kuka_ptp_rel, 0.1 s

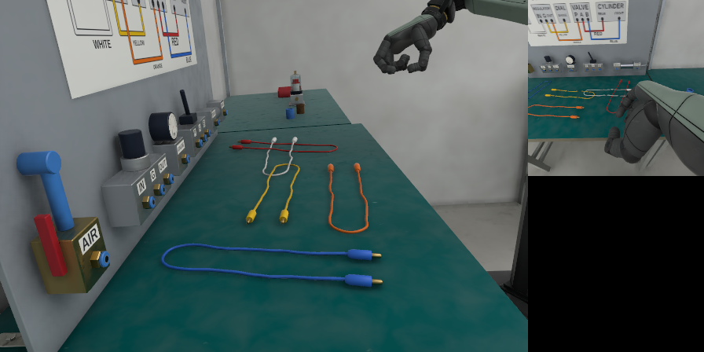R joints 79 -18 124 45 -87 -15, 317 -228 174, 41 42 -81, 69 -72 -2, 12, tips 22 34 129, 24 78 130, 8 52 90, -13 48 80. Torso joints 779. Base. Camera 1019 484 280, -38 -86 -34, -90 43 -8

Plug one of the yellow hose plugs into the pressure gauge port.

GRIP(12.5)
SET_base({forward 0.0, left 0.0, turn_left 2.67})
